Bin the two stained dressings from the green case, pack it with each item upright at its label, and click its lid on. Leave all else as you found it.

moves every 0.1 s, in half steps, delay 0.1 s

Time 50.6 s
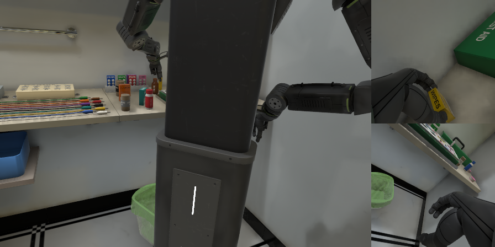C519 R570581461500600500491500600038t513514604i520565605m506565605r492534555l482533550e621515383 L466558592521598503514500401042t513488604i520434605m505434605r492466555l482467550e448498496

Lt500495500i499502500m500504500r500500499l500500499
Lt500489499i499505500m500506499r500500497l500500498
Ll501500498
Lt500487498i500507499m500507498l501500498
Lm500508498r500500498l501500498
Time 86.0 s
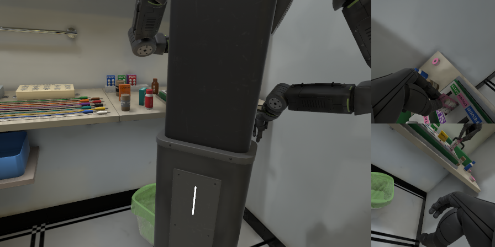C519 R570581460500600500491500600038t513514604i520565605m506565605r492534555l482533550e621515383 L542548540497600501412498453000t513469605i520458605m507458605r492464547l482465543e457505495

L500510500
L499512498
L499512498
L499512496
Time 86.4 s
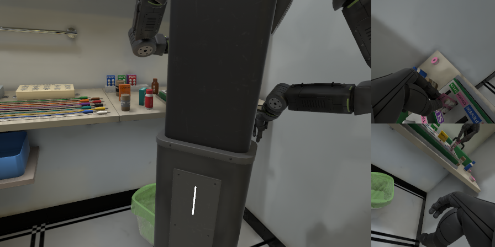C519 R570581460500600500491500600038t513514604i520565605m506565605r492534555l482533550e621515383 L542550541498600499412497453000t514469604i520458605m507458605r492464547l482465543e457505494

L499512498
L499512498
L499510498
Lm498506496
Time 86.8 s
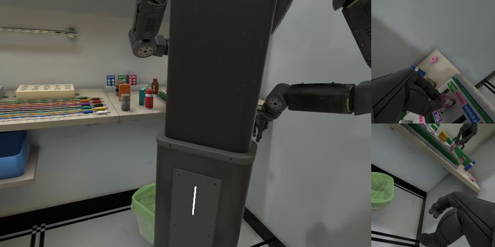C519 R570581460500600500491500600038t513514604i520565605m506565605r492534555l482533550e621515383 L542552540498600499412497453000t514469604i520458605m507458605r492464547l482465543e458506494

L499498498
hold
hold
hold
hold
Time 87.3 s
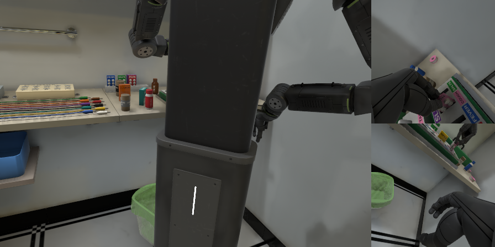C519 R570581460500600500491500600038t513514604i520565605m506565605r492534555l482533550e621515383 L542553541498600499412497453000t514469604i520458605m507458605r492464547l482465543e458506494

hold
Lt501487495m498506497
Lt500495499i500501500m499502499
Lt500501500i500499500m501500500
Lm501499500
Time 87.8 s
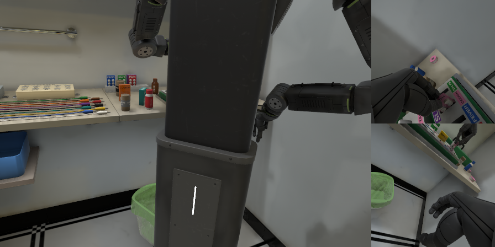C519 R570581460500600500491500600038t513514604i520565605m506565605r492534555l482533550e621515383 L542552540498600499412497453000t513469604i521458606m506458605r492464547l482465543e458506494

Lt501501500i500498501m501498500
Lt501501500i500496501m500497500
Lt501504500i500493501m500495500
Lt500509500i500487500m500489500r500500501l500500502
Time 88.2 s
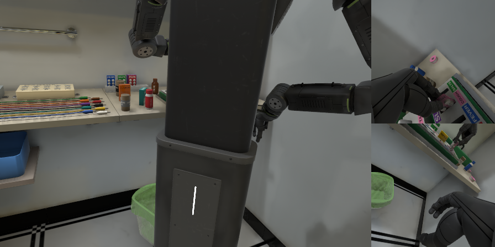C519 R570581460500600500491500600038t513514604i520565605m506565605r492534555l482533550e621515383 L542553541498600499412497453003t514471605i520456606m507455605r492464547l482465543e458506494

Lt499514500i500483500m499484500r500502505l500502504
Lt499517500i499484499m499482500r500501504l501502505
Lt499518499i500482499m499482500r500502506l500501503
Lt499518499i500482499m499482500
